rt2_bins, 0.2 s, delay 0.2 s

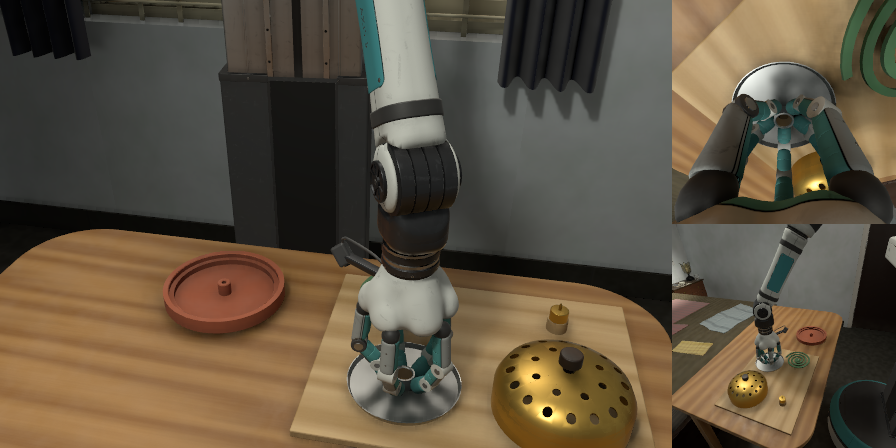R 605 236 28, 0 0 -100, 4 100 0, 23, tips 0 -19 147, 17 -6 148, 11 16 147, -12 16 147, -19 -6 147. Camera 1182 229 570, -85 -10 -51, -12 99 -1

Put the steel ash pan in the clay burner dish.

0 128 128 140 128 128 128 247 128 128 128 128 128 128 129 128 128 128 128 128 128 128 128
